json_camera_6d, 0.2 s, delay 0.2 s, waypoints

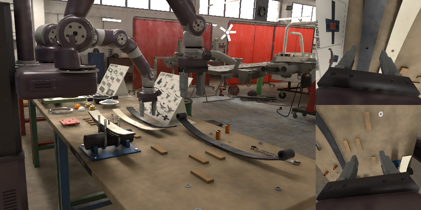R 117 -41 949, -1 98 21, -85 10 -51, 58. L -57 50 1558, -2 98 20, -86 8 -51, 64. Base. Camera 425, 2 -98 -20
{"right": {"position": [0.117, -0.041, 0.949], "rotation": [0.523, 0.182, -0.832, -0.852, 0.100, -0.514], "gripper": 0.058}, "left": {"position": [-0.057, 0.050, 1.558], "rotation": [0.516, 0.183, -0.837, -0.856, 0.082, -0.510], "gripper": 0.064}, "base": [0.000, 0.000, 0.000]}

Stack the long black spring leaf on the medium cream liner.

{"right": {"position": [0.117, -0.040, 0.949], "rotation": [0.521, 0.189, -0.833, -0.854, 0.095, -0.512], "gripper": 0.058}, "left": {"position": [-0.054, 0.081, 1.568], "rotation": [0.508, 0.190, -0.840, -0.861, 0.087, -0.501], "gripper": 0.057}, "base": [0.000, 0.000, 0.000]}
